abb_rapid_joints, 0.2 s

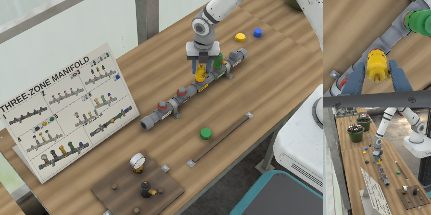R joints -9 37 113 0 30 57, 540 79 118, -1 0 -100, -74 -68 1, 39. Torso joints 590. Base. Camera -48 947 1228, 41 -46 -79, -75 -67 0
MoveAbsJ [-9.3,37.3,113.0,0.2,30.5,56.6], vmax, fine, tool0;
g_MoveTo 39.4;
Set_torso [589.9];
Set_base [0.0,0.0,0.0];

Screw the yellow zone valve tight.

MoveAbsJ [-9.3,37.3,113.0,0.4,30.2,57.1], vmax, fine, tool0;
g_MoveTo 46.4;
Set_base [-0.2,0.0,0.0];
